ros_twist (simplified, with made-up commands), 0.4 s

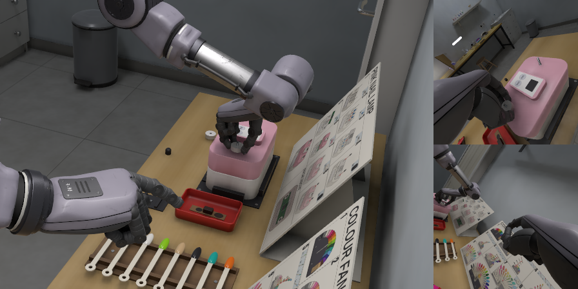R 329 -200 293, 35 33 -88, 64 60 48, 0, tips 32 78 95, 26 110 122, 5 41 64, -11 37 59, -27 36 54. L 327 328 118, 0 0 -100, 91 -40 0, 18, tips 15 -30 124, 22 -62 125, 5 -63 125, -12 -43 56, -28 -40 50. Base. Camera 539 -686 759, -21 82 -53, 95 30 10

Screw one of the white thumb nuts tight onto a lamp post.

right_twist: {linear: {x: 0.000, y: 0.000, z: 0.000}, angular: {x: 0.00, y: 0.00, z: 0.00}}
right_gripper: {position: 0.000}
right_thumb: {thumb_x: 0.000, thumb_y: 0.000, thumb_z: 0.000}
right_index: {index_x: 0.000, index_y: 0.000, index_z: 0.000}
right_middle: {middle_x: 0.000, middle_y: 0.000, middle_z: 0.000}
right_ring: {ring_x: 0.000, ring_y: 0.000, ring_z: 0.000}
right_little: {little_x: 0.000, little_y: 0.000, little_z: 0.000}
left_twist: {linear: {x: 0.003, y: 0.000, z: -0.002}, angular: {x: 0.00, y: 0.00, z: -1.21}}
left_gripper: {position: 0.003}
left_thumb: {thumb_x: 0.002, thumb_y: -0.004, thumb_z: 0.000}
left_index: {index_x: 0.000, index_y: 0.000, index_z: 0.000}
left_middle: {middle_x: 0.000, middle_y: 0.000, middle_z: 0.000}
left_ring: {ring_x: 0.000, ring_y: 0.000, ring_z: 0.000}
left_little: {little_x: 0.000, little_y: 0.000, little_z: 0.000}
cmd_vel: {linear: {x: 0.000, y: 0.000}, angular: {z: 0.000}}
